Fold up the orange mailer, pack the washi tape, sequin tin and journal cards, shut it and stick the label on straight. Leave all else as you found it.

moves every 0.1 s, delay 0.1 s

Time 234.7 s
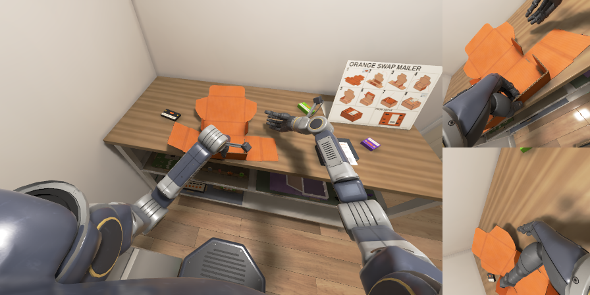C553 R552625392415508552536582546096t515481620i521610623m504612622r488613619l472610598e587605276 L500641347499600494478494403000t516459624i521446624m504447623r488450621l472447609e440627282 E512553

R494520521476508515500
R492519517481505511500
R495509508491502505500
R499502501
L500509499
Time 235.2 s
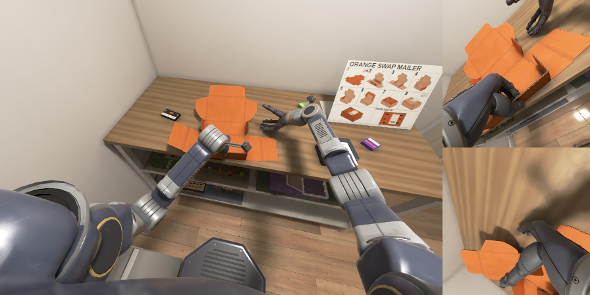C553 R551632399419509557522596515096t515481620i521610623m504612622r488613619l472610598e582597287 L500641347499600494478494403000t516459624i521446624m504447623r488450620l472447609e441627282 E512553

hold
hold
L499504499
L499500499
L496500500499503500500
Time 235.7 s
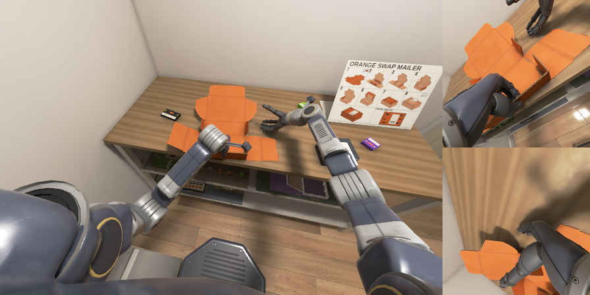C553 R551632399419510557522596515096t515481620i521610623m504612622r488613619l472610598e582597287 L500641346498600493478493403000t516459624i521445624m504447624r488450621l472447609e441626282 E512553

L493499500500507500500
L491499499500509500500
L491500498500508500500
L495503499500505500500t502472486i499515493m500506497
L498505499
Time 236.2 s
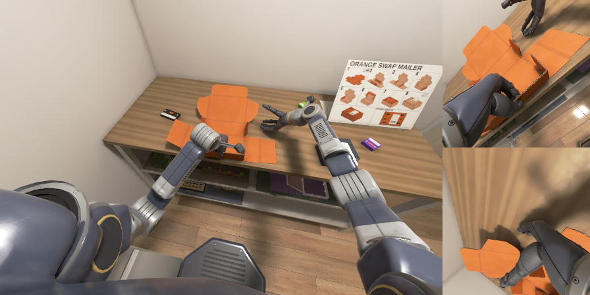C553 R551632399419510557522596515096t515481620i521610623m504612622r488613619l472610598e582597286 L497641346498600494466494406000t516459624i521445625m504447624r488450621l472447609e439627279 E512553

L499507499
L499509499
L499509499
hold
hold
R489501505500499500500
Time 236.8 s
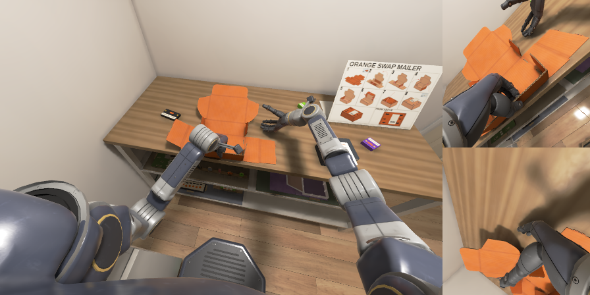C553 R551632399419510557522596515096t515481620i521610623m504612622r488613619l472610598e582597287 L497641347498600495466495406000t516459624i521445624m504447623r488451620l472447609e438628279 E512553

R478501510500498500500
R472501512500497500500
R473501510
R473501507500499500500
R473500503
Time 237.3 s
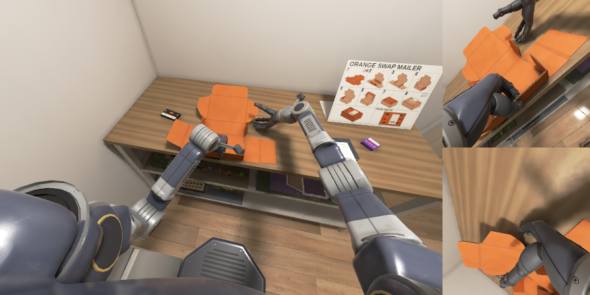C553 R539632404417509554521596516096t515481620i521610623m504612622r488613619l472610598e573593294 L497641347498600495466495406000t516459624i521445624m504447623r488451620l472447609e439628279 E512553

R472500498
R474500492501500499500
R479495485505498496500i501505497e513515485
R485490479511496493500i501505497
R488489476517493490500i500506496
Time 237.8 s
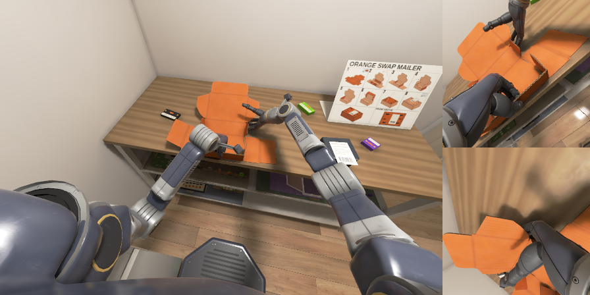C553 R526631400416510553525594522096t515481620i521611622m504612622r488613619l472610598e576600288 L497641347498600495466495406000t516459624i521445624m504447623r488451620l472447609e439628279 E512553

R489490475521491489500i500505496l500502499
R489493475522489489500i500505495
R491496475522488489500i500506494l499502499
R494501476523487490500e506518474
R496505476522486491500i500502497
